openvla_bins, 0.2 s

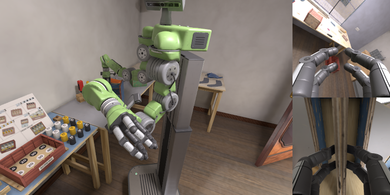R -378 -116 1444, -6 88 47, 1 47 -88, 11, tips 19 -13 145, 18 13 146, -18 13 145, -18 -14 146. L 0 130 376, 65 59 -48, -35 -33 -88, 12, tips 18 14 147, 18 -14 147, -18 -14 147, -18 14 146. Base. Camera 1620, 5 -88 -47

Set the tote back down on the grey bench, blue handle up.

128 131 123 129 103 115 0 128 128 128 128 128 128 128 128 128 128 128 128 128 128 128 128 128 128 24 128 128 128 128 128 128 128 128 128 128 128 128 128 128 128
